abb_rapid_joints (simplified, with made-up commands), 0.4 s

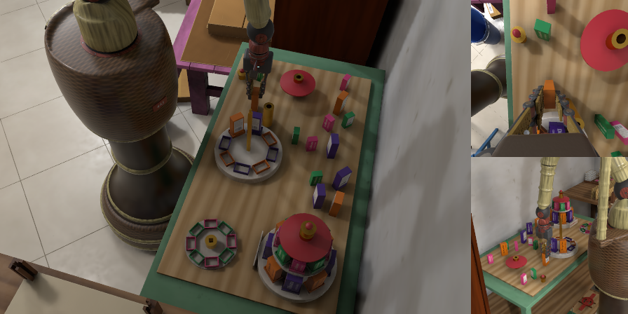R joints -42 29 44 98 0 10 -78, 363 301 859, 0 -1 -100, 86 50 -1, 23. Torso joints 385. Base. Camera 956 -513 1986, -35 42 -84, 76 65 0
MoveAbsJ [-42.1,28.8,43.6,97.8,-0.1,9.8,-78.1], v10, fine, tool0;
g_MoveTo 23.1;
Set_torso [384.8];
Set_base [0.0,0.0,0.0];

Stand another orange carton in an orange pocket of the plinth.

MoveAbsJ [-39.5,19.0,40.1,103.7,-0.1,16.9,-85.6], v300, fine, tool0;
g_MoveTo 22.0;
